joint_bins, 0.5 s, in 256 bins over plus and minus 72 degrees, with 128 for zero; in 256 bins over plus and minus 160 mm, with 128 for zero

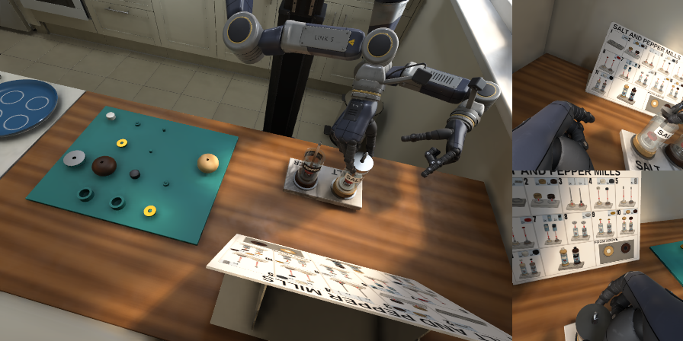R joints -29 62 -59 60 12 -89 122, 505 230 995, 18 46 -87, 80 -58 -14, 29, tips 14 16 124, 15 76 125, 7 45 63, -10 43 56, -22 42 51. L joints 79 15 -18 84 71 -93 -11, 403 390 951, 30 -81 -50, -94 -34 0, 72, tips 15 12 123, 15 -106 124, 6 -44 74, -10 -40 66, -22 -39 59. Torso joints 651. Base. Camera 928 48 1463, -57 -8 -82, -24 97 7

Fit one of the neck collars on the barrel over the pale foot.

127 128 126 127 124 128 129 37 128 128 128 128 128 128 128 128 128 128 128 128 128 128 128 128 128 128 128 128 128 128 191 128 128 128 128 128 128 128 128 128 128 128 128 128 128 128 128 128 128 128
